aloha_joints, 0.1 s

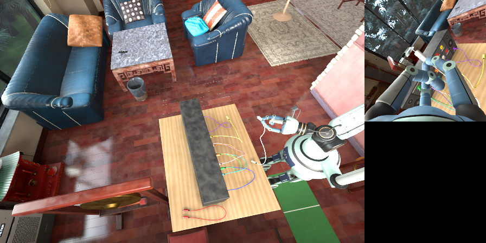R joints -17 -30 141 -100 49 -83, 395 -72 477, 84 -50 -20, -33 -18 -93, 13, tips 0 28 99, 7 5 146, -6 5 146. Torso joints 304. Base. Camera 785 353 1254, 5 -51 -86, -99 6 -9
[-0.305, -0.518, 2.463, -1.752, 0.849, -1.453, 0.09, 0.000, 0.028, 0.099, 0.007, 0.005, 0.146, -0.006, 0.005, 0.146, 0.304, 0.000, 0.000, 0.000]

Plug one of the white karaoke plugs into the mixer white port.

[-0.154, -0.455, 2.484, -1.803, 0.739, -1.429, 0.10, 0.000, 0.028, 0.099, -0.008, 0.004, 0.138, 0.008, 0.004, 0.139, 0.304, 0.000, 0.000, 0.000]
